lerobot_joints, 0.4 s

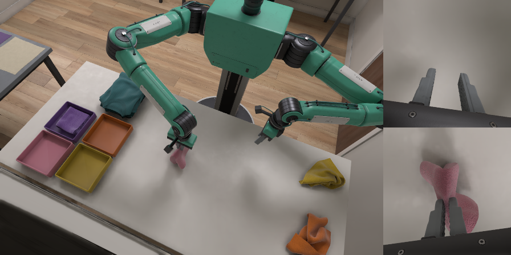R joints 103 21 -113 94 -80 75 -110, 590 -66 141, 0 -7 -100, -1 -100 7, 8. L joints 86 68 -86 137 85 -77 -30, 426 234 183, 14 -20 -97, -98 14 -17, 35. Torso joints 609. Base. Camera 976 118 1049, -47 -17 -86, -41 91 4
{"right_j1.pos": 103.2, "right_j2.pos": 20.5, "right_j3.pos": -113.4, "right_j4.pos": 94.2, "right_j5.pos": -79.9, "right_j6.pos": 74.6, "right_j7.pos": -109.8, "right_grip.pos": 7, "left_j1.pos": 86.1, "left_j2.pos": 67.9, "left_j3.pos": -86.2, "left_j4.pos": 136.6, "left_j5.pos": 85.4, "left_j6.pos": -77.2, "left_j7.pos": -29.9, "left_grip.pos": 31, "t1.pos": 609.1, "forward.pos": 0.0, "left.pos": 0.0, "turn_left.pos": 0.0}

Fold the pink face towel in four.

{"right_j1.pos": 101.7, "right_j2.pos": 13.2, "right_j3.pos": -115.4, "right_j4.pos": 90.0, "right_j5.pos": -81.0, "right_j6.pos": 76.1, "right_j7.pos": -106.6, "right_grip.pos": 5, "left_j1.pos": 86.2, "left_j2.pos": 67.9, "left_j3.pos": -86.1, "left_j4.pos": 136.6, "left_j5.pos": 85.5, "left_j6.pos": -77.2, "left_j7.pos": -29.9, "left_grip.pos": 31, "t1.pos": 608.6, "forward.pos": 0.0, "left.pos": 0.0, "turn_left.pos": 0.0}
